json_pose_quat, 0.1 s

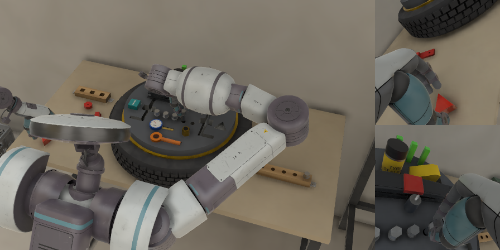R 678 -95 218, 1 -1 -100, 87 -50 1, 3, tips 22 42 153, 24 75 155, 9 56 79. L 535 460 54, 0 0 -100, -71 70 0, 50, tips 22 -22 153, 30 -93 154, 6 -93 154. Base. Camera -501 -511 1359, 68 23 -70, 32 -95 0
{"right": {"position": [0.678, -0.095, 0.218], "rotation": [0.006, 0.866, 0.500, 0.001], "gripper": 0.003, "thumb": [0.022, 0.042, 0.153], "index": [0.024, 0.075, 0.155], "middle": [0.009, 0.056, 0.079]}, "left": {"position": [0.535, 0.460, 0.054], "rotation": [0.000, -0.386, 0.922, 0.002], "gripper": 0.050, "thumb": [0.022, -0.022, 0.153], "index": [0.030, -0.093, 0.154], "middle": [0.006, -0.093, 0.154]}, "base": [0.000, 0.000, 0.000]}

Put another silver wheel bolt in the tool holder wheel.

{"right": {"position": [0.678, -0.095, 0.213], "rotation": [0.011, 0.870, 0.493, 0.008], "gripper": 0.000, "thumb": [0.025, 0.059, 0.148], "index": [0.027, 0.059, 0.150]}, "left": {"position": [0.534, 0.460, 0.049], "rotation": [-0.003, -0.386, 0.922, 0.000], "gripper": 0.051}}
